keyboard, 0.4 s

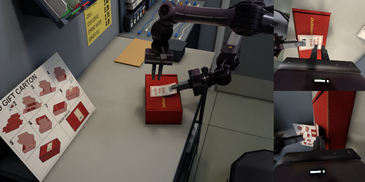R 160 797 1088, -95 31 2, 31 95 -1, 0. L 77 728 1075, -7 100 0, -100 -7 2, 12. Base. Camera 891, 0 60 80, 100 1 0

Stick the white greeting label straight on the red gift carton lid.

R> d1 f2 L> a3 f58 w12
